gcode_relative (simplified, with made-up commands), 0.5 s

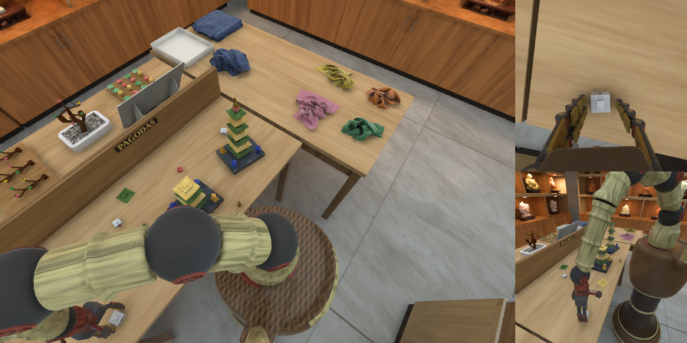R 459 391 819, -1 -1 -100, 10 -100 1, 61. Base. Camera 7 139 1832, 21 -45 -87, -90 -43 1

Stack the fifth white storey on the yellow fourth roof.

G91 G1 X0.1 Y-0.2 Z-7.9 A0.0 B0.0 C0.0 S45.5
